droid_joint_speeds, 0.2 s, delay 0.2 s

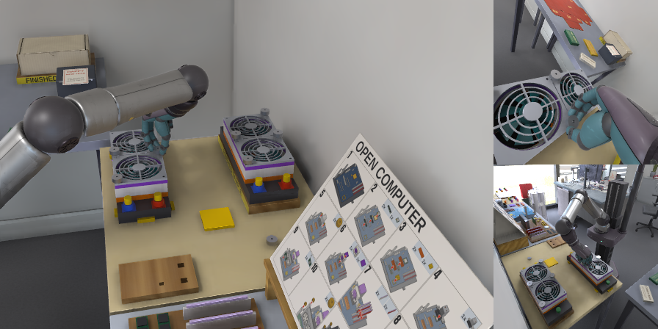R joints 12 49 46 60 4 82 -90, 572 203 98, 0 -1 -100, -37 93 -1, 15, tips 14 32 124, 24 61 124, 6 61 124, -10 40 60, -21 40 55. Torso joints 501. Base. Camera 246 -1001 848, 36 76 -54, 91 -41 2

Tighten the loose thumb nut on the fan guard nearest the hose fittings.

[-0.19, -0.69, -0.49, 0.81, 0.14, -1.27, 1.53, 1.00, 0.005, 0.005, -0.004, 0.000, 0.000, 0.000, 0.000, 0.000, 0.000, 0.001, 0.005, -0.006, 0.001, -0.001, -0.006, 0.000, 0.000, 0.000, 0.00]
